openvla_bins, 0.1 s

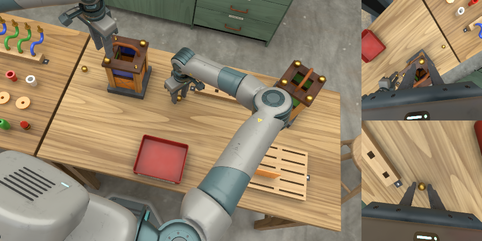R -8 -96 1179, -7 40 91, -78 55 -30, 40. L -257 -238 949, -8 40 91, -75 -63 21, 40. Base. Camera 1053, 8 -40 -91

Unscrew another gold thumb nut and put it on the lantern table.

128 128 127 128 128 128 81 127 132 138 128 128 128 80 128 128 128
